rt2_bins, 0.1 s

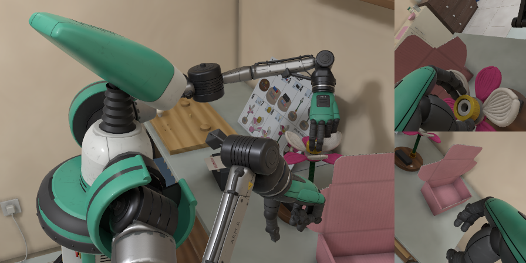R 278 -319 1135, -1 0 -100, 96 30 -1, 37, tips 15 21 124, 24 73 126, 6 73 126, -10 40 66, -21 39 60. L 585 70 1032, 1 0 -100, 48 88 0, 39, tips 15 -18 124, 24 -73 125, 6 -72 125, -10 -43 56, -22 -42 51. Base. Camera -39 -837 1649, 26 84 -47, 95 -32 -4

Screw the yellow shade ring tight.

0 128 128 128 128 128 128 156 128 128 128 128 128 128 128 128 128 128 128 128 128 128 128 129 128 128 128 128 147 140 128 130 128 128 127 128 128 126 128 128 128 128 128 128 128 128 128 128
